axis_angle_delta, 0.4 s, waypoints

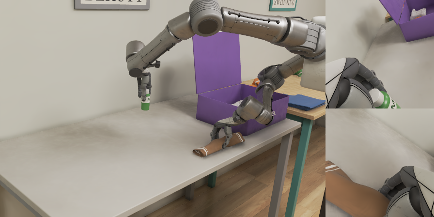R 374 254 17, 0 6 -100, 100 -2 0, 28, tips 16 32 133, 24 75 135, 7 77 135, -11 79 131. L 619 501 221, -5 -4 -100, -61 79 0, 28, tips 15 -29 134, 25 -73 135, 7 -73 135, -11 -68 131. Base. Camera -479 1556 667, 65 -69 -31, -71 -70 7

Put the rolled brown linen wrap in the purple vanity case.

right position: -0.1 0.0 1.3; rotation: -0.10 0.99 -0.14 0.1; gripper: 0.4; thumb: 0.1 1.5 -0.4; index: -0.1 -1.1 -0.2; middle: 0.0 -0.4 -0.1; ring: 0.0 -0.2 0.0
left position: 0.0 0.0 0.0; gripper: 1.3; thumb: 0.1 -1.6 -0.4; index: -0.2 1.3 -0.4; middle: 0.0 0.2 -0.1; ring: 0.0 0.0 0.0
base: 0.0 0.0 0.0
